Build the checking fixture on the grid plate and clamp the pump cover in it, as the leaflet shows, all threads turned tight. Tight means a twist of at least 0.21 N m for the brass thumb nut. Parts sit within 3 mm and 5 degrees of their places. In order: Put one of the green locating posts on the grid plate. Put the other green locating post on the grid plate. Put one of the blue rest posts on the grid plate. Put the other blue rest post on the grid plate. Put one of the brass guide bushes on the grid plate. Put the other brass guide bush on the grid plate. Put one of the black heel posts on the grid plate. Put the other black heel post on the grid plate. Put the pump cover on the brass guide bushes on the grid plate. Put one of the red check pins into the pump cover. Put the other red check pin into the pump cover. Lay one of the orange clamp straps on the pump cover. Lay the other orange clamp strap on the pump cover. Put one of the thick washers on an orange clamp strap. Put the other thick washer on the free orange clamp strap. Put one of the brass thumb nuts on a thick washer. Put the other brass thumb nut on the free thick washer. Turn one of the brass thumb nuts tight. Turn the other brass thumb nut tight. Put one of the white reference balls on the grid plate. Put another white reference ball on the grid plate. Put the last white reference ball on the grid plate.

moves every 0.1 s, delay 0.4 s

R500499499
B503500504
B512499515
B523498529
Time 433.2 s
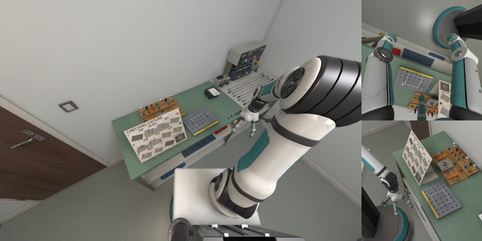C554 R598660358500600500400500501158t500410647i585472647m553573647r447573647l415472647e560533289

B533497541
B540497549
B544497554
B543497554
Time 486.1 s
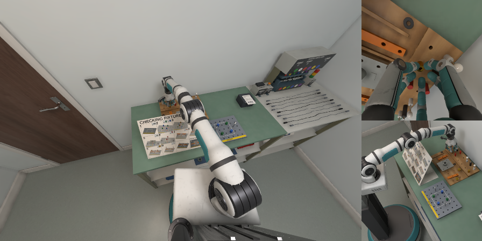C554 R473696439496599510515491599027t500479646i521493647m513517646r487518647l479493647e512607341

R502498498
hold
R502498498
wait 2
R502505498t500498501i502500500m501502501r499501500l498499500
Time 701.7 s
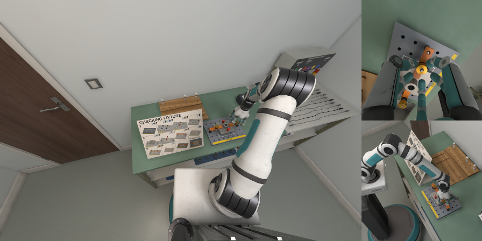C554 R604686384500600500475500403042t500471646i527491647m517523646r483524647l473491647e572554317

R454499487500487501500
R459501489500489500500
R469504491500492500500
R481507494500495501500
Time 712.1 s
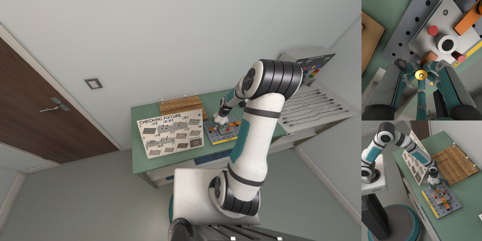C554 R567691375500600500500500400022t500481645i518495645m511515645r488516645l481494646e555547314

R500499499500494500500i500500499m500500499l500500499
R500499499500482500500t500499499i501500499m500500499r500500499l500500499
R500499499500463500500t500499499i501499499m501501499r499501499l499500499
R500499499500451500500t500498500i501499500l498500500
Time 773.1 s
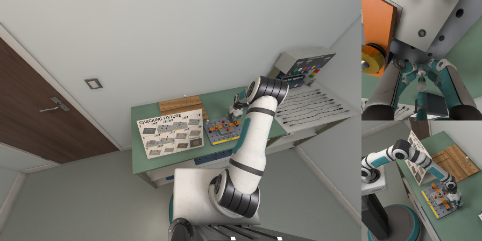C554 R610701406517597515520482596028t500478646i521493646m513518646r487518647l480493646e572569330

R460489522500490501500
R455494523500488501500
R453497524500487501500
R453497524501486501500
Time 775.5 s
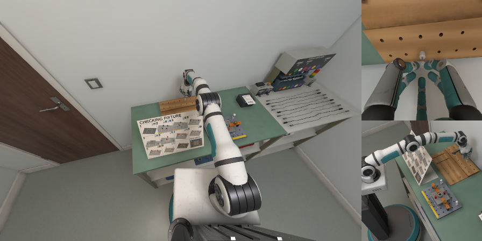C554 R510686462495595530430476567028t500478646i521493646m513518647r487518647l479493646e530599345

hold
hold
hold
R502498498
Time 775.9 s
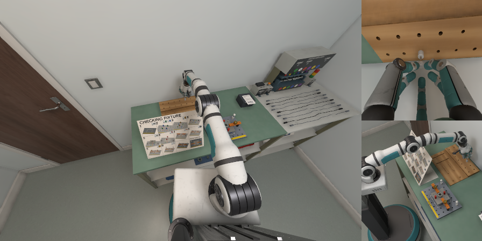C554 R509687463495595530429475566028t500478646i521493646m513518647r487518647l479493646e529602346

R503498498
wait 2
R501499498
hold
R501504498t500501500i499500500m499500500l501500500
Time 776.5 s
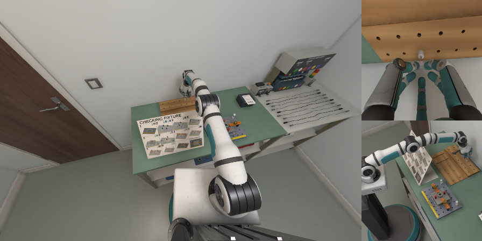C554 R509687463495595531429475566028t500478646i521493646m513518647r487518647l479493646e529602346

R502514497
R502521497
R501521498
R501519499
R501517499
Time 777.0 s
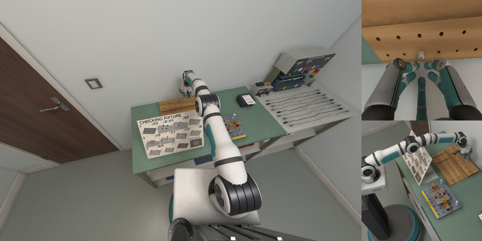C554 R509688463495595530429475566028t500478646i521493646m513518647r487518647l479493646e529602346

R501513498
R501510498
R501505498
R501502498
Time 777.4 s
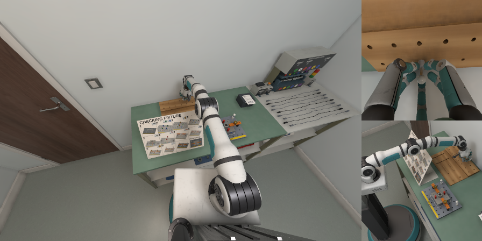C554 R509698462495595530429475566027t500479646i520493646m513518647r487518647l480493646e529608346

hold
hold
hold
Rt500503500i497501500m498497500r502497500l503501500
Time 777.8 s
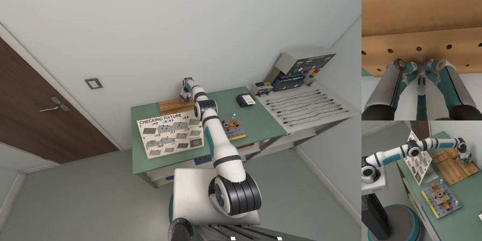C554 R509702462495595530429475566027t500479646i520493646m513518647r487518647l480493646e529612347

Rt500504500i496502500m497496500r503496500l504502500
Rt500505500i496502500m497496500r503496500l504502500
Rt500502499i497501498m498497498r502497498l503501498
Rt500510495i486504492m491488492r509487491l514504492
Rt500516490i477507485m486480485r515480484l523507485
R501493498t500514492i481506488m489484488r512483488l519506488
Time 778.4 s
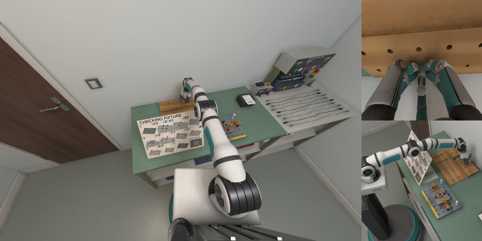C554 R509702462495595530429475566021t500482646i518494647m511515647r489515647l482494647e529612347

R502482498t500516490i479507486m488483486r513482486l521507486
R507475494500502500500t500517489i477508484m486482484r514481484l523508484
R515475486499505501500t500518488i475509482m485480483r515479482l524508482
R522478478498506501500t500519487i474509480m484479481r516478481l526509481
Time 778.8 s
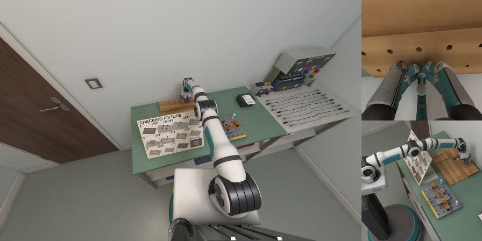C554 R509702462495595530429475566013t500485645i514495644m508511644r492512645l486495645e529612347

R531482471498508501500t500521485i471510477m483476478r517475477l529509477
R537487465498510501500t500522485m483476477
R540490462498511501500
R540493461497511500500
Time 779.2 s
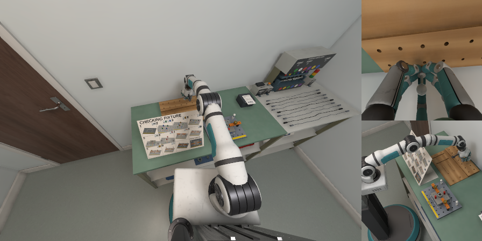C554 R514693458495595530432475569012t500486645i513496644m508511644r492511645l487496644e531600345

R540494461497512500500
R540493461497513501500
R541493461497513501500
R541493462497513500500
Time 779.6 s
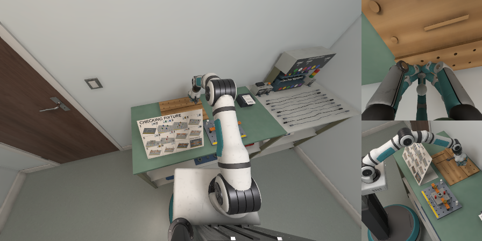C554 R529688444498596528444476579012t500486645i513496644m508511644r492511644l487496644e537578339

R540493462498514500500
R540493462498514500500
R540494462498514500500
R540494462498514500500
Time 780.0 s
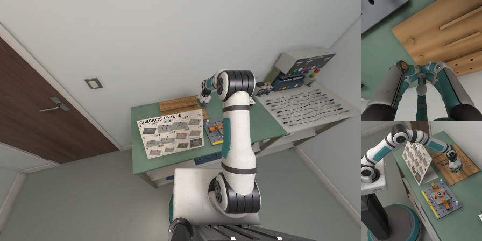C554 R546686427502597524460478589012t500486645i513496644m508511644r492511644l487496644e544564332

R540493462498514500500
R540493462498514499500
R540494462499514499500
R540494462499513499500
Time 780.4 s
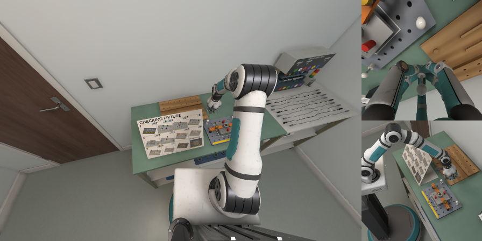C554 R564684410507598521481481596012t500486645i513496644m508511644r492511644l487496644e550554323

R540494462499513499500
R540495462499513499500
R540499462499512499500
R539504463500511499500
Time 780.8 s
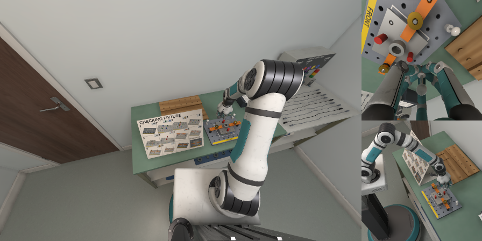C554 R581681394511598518501482598012t500486645i513496644m508511644r492511644l487496644e556547315

R537512465500511499500
R532520468499510499500
R522530478499508499500
R512535489500506499500
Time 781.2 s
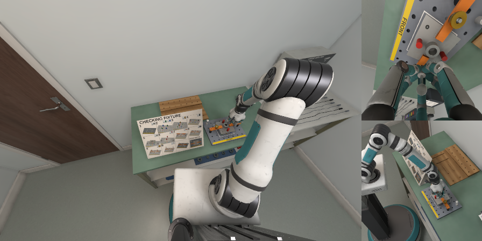C554 R599680377515598514519483597012t500486645i513496644m508511644r492511644l487496644e562543307

R504531495
R500520498i471510476m483476478
R499509499
hold
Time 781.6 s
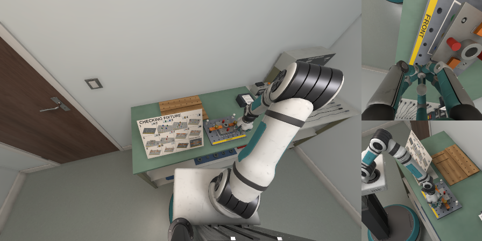C554 R610691366518598512532483593012t500486645i513496644m508511644r492511644l487496644e570545307

hold
hold
hold
hold
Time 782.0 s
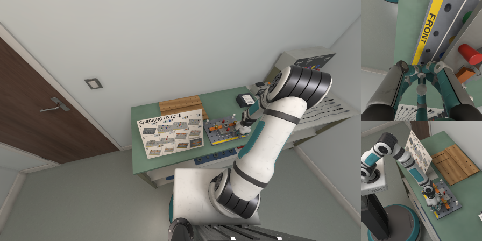C554 R611699365518598512533483593012t500486645i513496644m508511644r492511644l487496644e574551312

R499499500
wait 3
R500501499500501501500
R500502499499501503500
R500503499499500504500
R500504499
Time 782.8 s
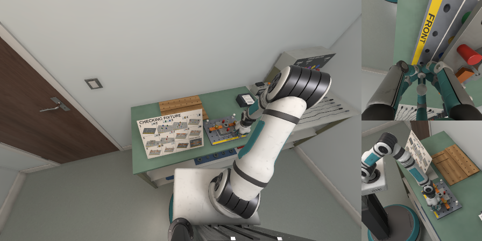C554 R611699366518598512533483593012t500486645i513496644m508511644r492511644l487496644e573551312

R501504500
R500503500
R500503499i470510476r516475478
R500504498
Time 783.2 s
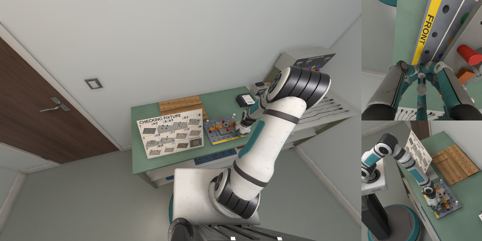C554 R611700365516598510534485593012t500486645i513496644m508511644r492511644l487496644e575552313

R500505499
R500504499
R500502499
hold
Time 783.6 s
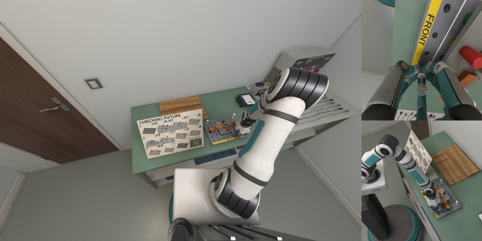C554 R611702366514598510534485593012t500486645i513496644m508511644r492511644l487496644e575553314

hold
Rt500511494i484505490m491487491r509486491l516505490
Rt500499500i499500500m500499500r500499500l501500500
Ri501500500m500501500r500501500l499500500
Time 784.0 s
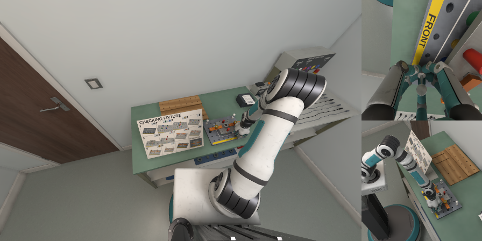C554 R611704366514598510534485593012t500486645i513496644m508511644r492511645l487496644e576554315

Rr500500499
Rt500500499i500500499m500500499r500500499l500500499
Rt500499499i500500499m500500499r500500499l500500499
Rt500498499i502499499m502501499r499501499l498499499
Rt500498500i502499500m502502500r499501500
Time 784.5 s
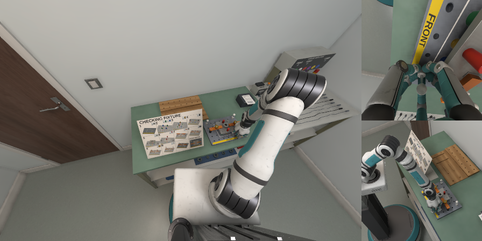C554 R611704366514598511534485593016t500484645i515495645m509512645r491513646l485495645e576554315

Ri502499500r499501500l498499500
Rr499502501
Rt500498501i503499501m501502501r498503501l498499501
Rt500497502i503499502m502503502r498503501l497499502
R500495499i503499502
R500487499t500498501m502502501r499502501
R499475499i502500501r499501501l499500501
R499462500499499500500l499500501
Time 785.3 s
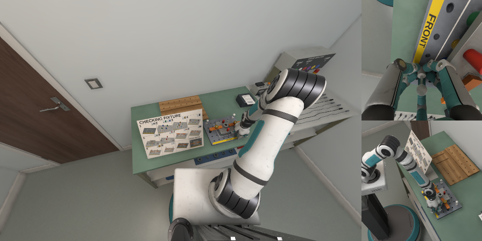C554 R611704366514598510534485593022t500481645i518494644m511515645r489515645l482494644e576554315

R498457504498495501500t500499500
R494459509497490502500
R492465515496486503500
R491470518495484503500
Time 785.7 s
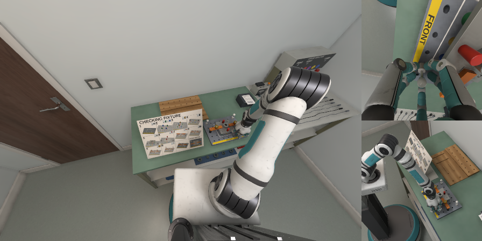C554 R611701365514598510534485593027t500478646i520493646m513517646r488518646l480493646e574551312

R491473518495484503500
R490473517495485504500
R490473517496485504500
R490474518497485504500
